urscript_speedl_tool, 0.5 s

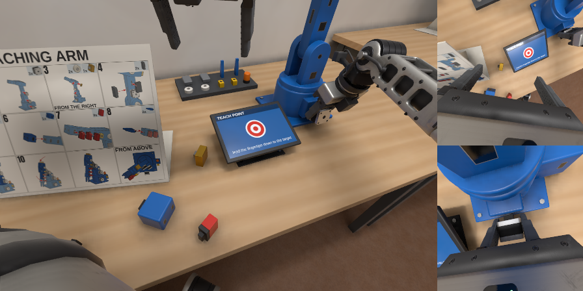R 293 340 477, -13 91 38, 94 0 33, 42. L -17 103 335, 10 95 30, 95 -1 -31, 110. Base. Head 25 45. Camera 395, 0 71 71, 100 0 0

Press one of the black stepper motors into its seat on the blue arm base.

speedl(in_tool([0.011, 0.001, 0.005, 0.00, 0.00, 0.00]), a=5) # right
rq_move(185) # right
speedl(in_tool([0.000, 0.000, 0.000, 0.00, 0.00, 0.00]), a=5) # left
rq_move(0) # left
set_base([0.000, 0.000, 0.000])
set_head([0.00, 0.00])
